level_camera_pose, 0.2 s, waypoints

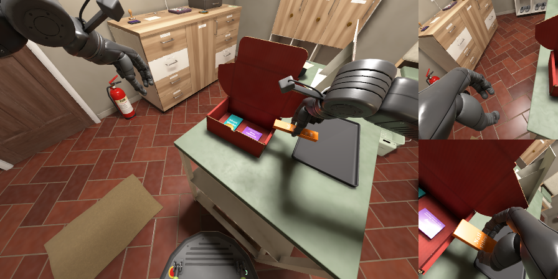R 275 324 305, 0 100 0, 46 0 89, 29, tips 15 24 124, 24 67 125, 6 68 125, -10 42 56, -22 42 51. L -191 225 383, 26 97 1, 0 1 -100, 31, tips 15 -23 125, 24 -70 125, 6 -70 126, -10 -41 66, -21 -39 59. Base. Head 0 41. Camera 444, 0 78 62, 100 0 0
R569581326500600500546500589029t500500500i500500500m500500500r500500500l500500500 L452556346526597501500501400031t500500500i500500500m500500500r500500500l500500500 B500500500 E500500

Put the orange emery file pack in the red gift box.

R547580341500600500557500582014t501516496i499493498m499494497r499500501 L452556346526597501500501400033t500501500 E499500
